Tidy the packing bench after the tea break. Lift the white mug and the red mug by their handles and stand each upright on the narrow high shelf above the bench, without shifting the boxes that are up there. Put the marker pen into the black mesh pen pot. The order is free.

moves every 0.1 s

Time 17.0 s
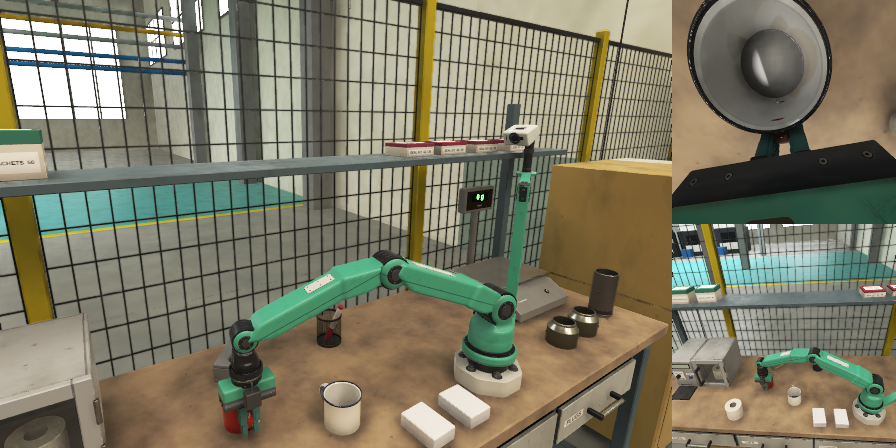C515 R450666432500600500587500550013

R505478506500491500500
R511476514500485500500
R521480526500480500500
R531486537500477500500
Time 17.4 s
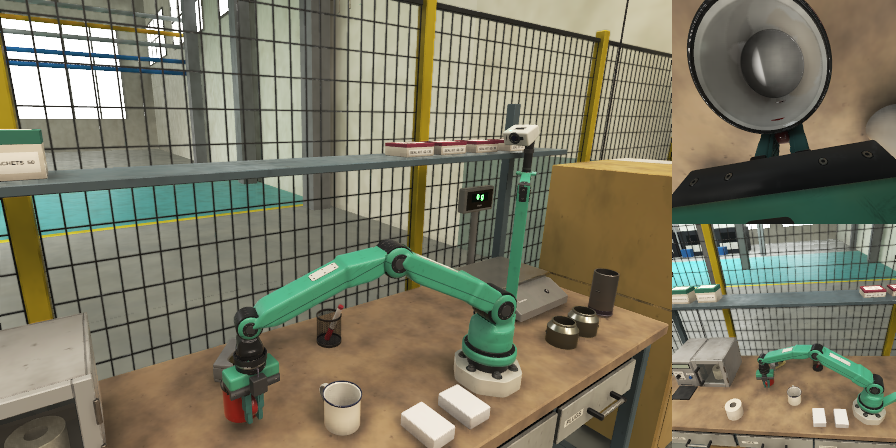C515 R453660435500600500579500561013

R540493547500476500500
R546497552500476500500
R550499555500477500500
R551500556500478500500
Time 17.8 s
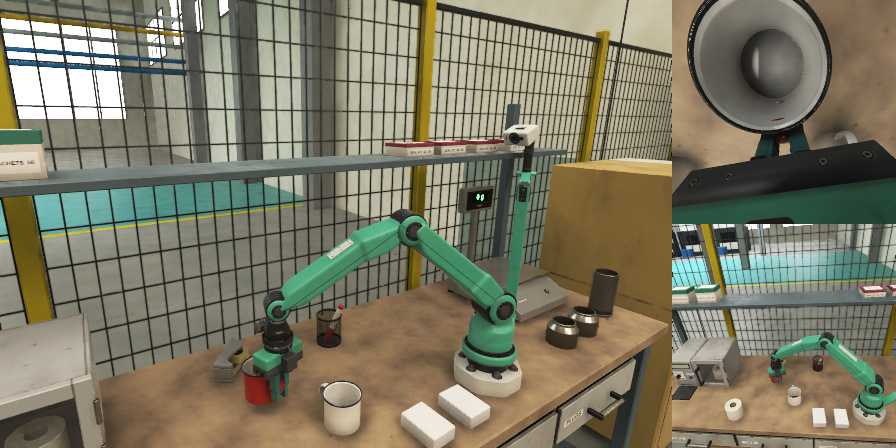C515 R466658451500600500560500580013

R552500556500479500500
R553500556500479500500
R554499555501479499500
R555499553501479499500
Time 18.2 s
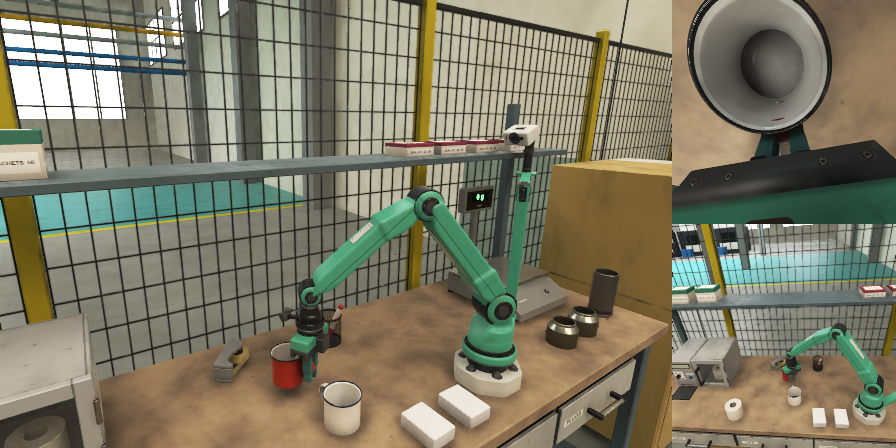C515 R483658469499600500540500592013

R554499551500480499500
R551501547500480500500
R543505539500481500500
R534511530500482500500
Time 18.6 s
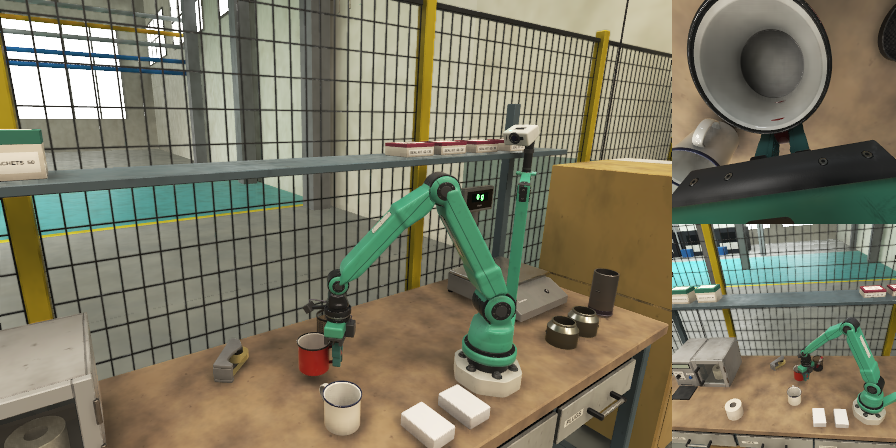C515 R499659484500600500518500598013

R522515519500485500500
R513518511500487500500
R506517505
R502516502500496500511
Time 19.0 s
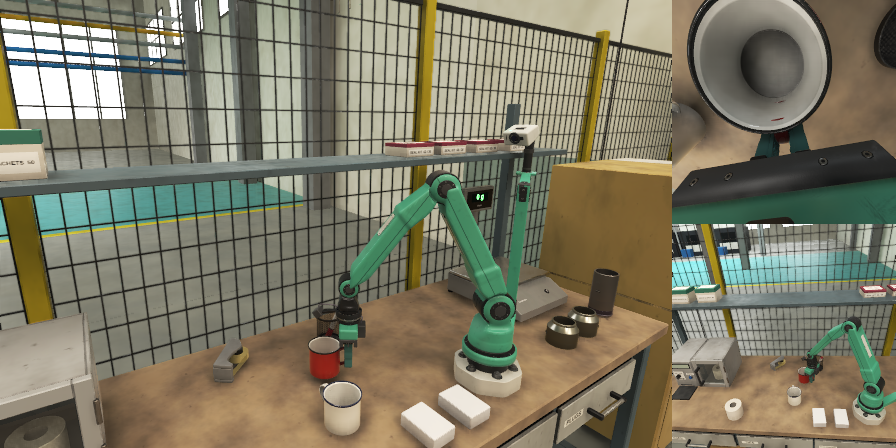C515 R505663489500600500504500600013

hold
R500506500
hold
R500501500500500501500
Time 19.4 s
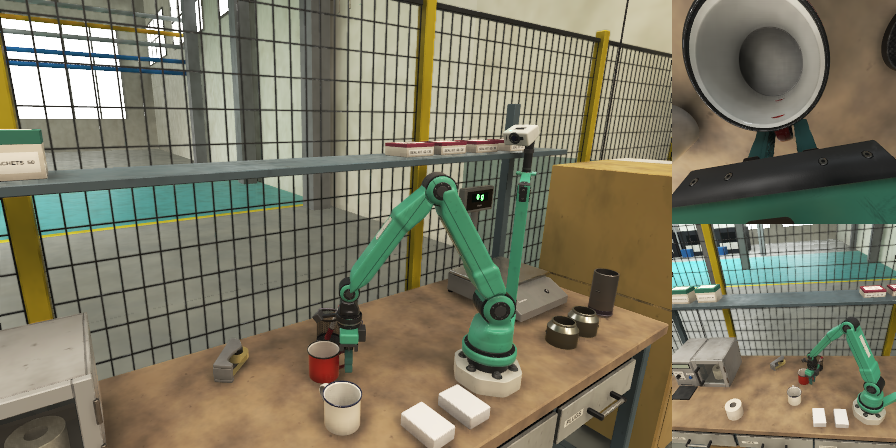C515 R505666490500600500502500600024

R499500500500500505500
R498499500500500511500
R497498500500500517500
R497498500500500521500
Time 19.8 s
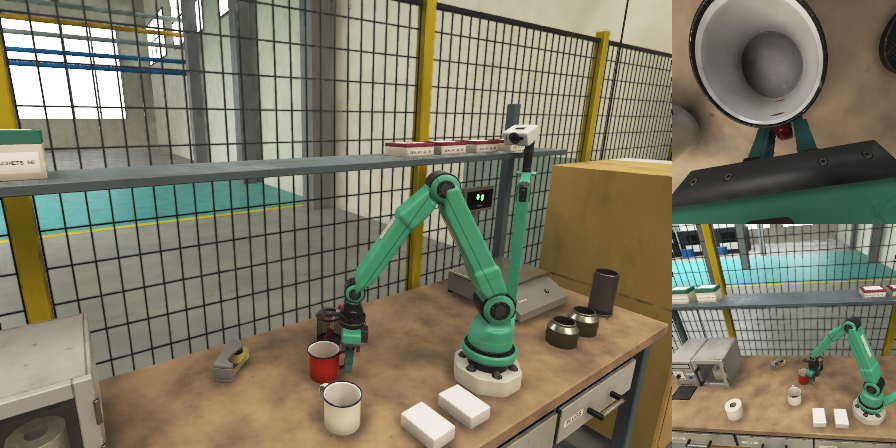C515 R505666490491600500502500600024

R496497500500500523500
R496497500501500524500
R496496500501500523500
R498496500501500520500
